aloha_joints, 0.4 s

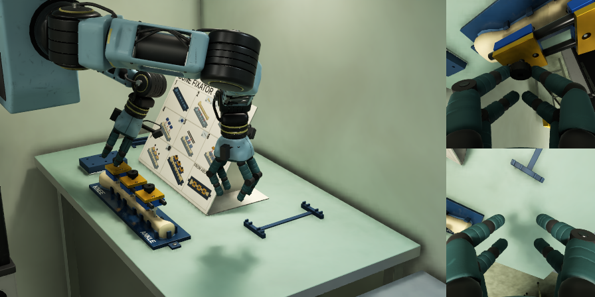R joints 85 48 -117 106 -102 62 -58, 424 -198 140, 0 0 -100, 50 -87 0, 38, tips 18 -27 131, 19 27 131, -19 26 131, -19 -26 131. L joints 51 40 -86 107 -107 101 -51, 283 177 123, -42 24 -88, -50 -87 0, 21, tips 19 18 131, 19 -19 130, -19 -9 128, -19 9 128. Torso joints 909. Base. Camera -315 -1367 795, 48 79 -37, 85 -52 0
[0.882, 0.702, -1.504, 1.866, -1.875, 1.761, -0.885, 0.19, 0.019, 0.018, 0.131, 0.019, -0.019, 0.130, -0.019, -0.009, 0.128, -0.019, 0.009, 0.128, 1.492, 0.831, -2.035, 1.850, -1.784, 1.083, -1.006, 0.34, 0.018, -0.027, 0.131, 0.019, 0.027, 0.131, -0.019, 0.026, 0.131, -0.019, -0.026, 0.131, 0.909, 0.000, 0.000, 0.000]

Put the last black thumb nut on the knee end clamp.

[0.879, 0.702, -1.507, 1.865, -1.879, 1.757, -0.885, 0.05, 0.019, 0.013, 0.129, 0.019, -0.008, 0.127, -0.019, -0.009, 0.128, -0.019, 0.010, 0.128, 1.492, 0.831, -2.035, 1.850, -1.784, 1.083, -1.006, 0.35, 0.018, -0.028, 0.131, 0.019, 0.027, 0.131, -0.019, 0.026, 0.130, -0.019, -0.026, 0.131, 0.909, 0.000, 0.000, 0.000]
